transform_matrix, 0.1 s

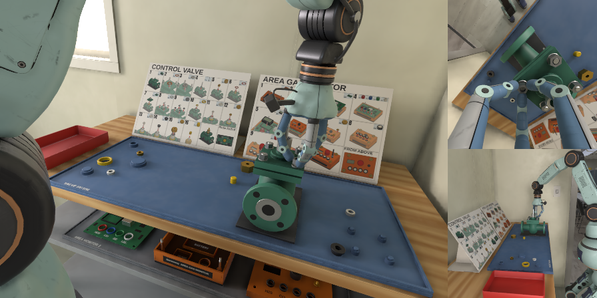R 376 -235 1027, -1 1 -100, 96 29 0, 16, tips 0 -16 146, 15 8 146, -13 7 146. Base. Camera -106 -242 1238, 86 30 -41, 36 -93 6
matrix: -0.293 0.956 -0.005 0.376 0.956 0.293 0.007 -0.235 0.008 -0.003 -1.000 1.027; gripper: 0.016; thumb: 0.000 -0.016 0.146; index: 0.015 0.008 0.146; middle: -0.013 0.007 0.146
base: 0.000 0.000 0.000

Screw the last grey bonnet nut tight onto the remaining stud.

matrix: -0.567 0.824 0.002 0.376 0.824 0.567 0.006 -0.235 0.004 0.005 -1.000 1.027; gripper: 0.027; thumb: 0.000 -0.022 0.146; index: 0.020 0.012 0.146; middle: -0.019 0.011 0.146
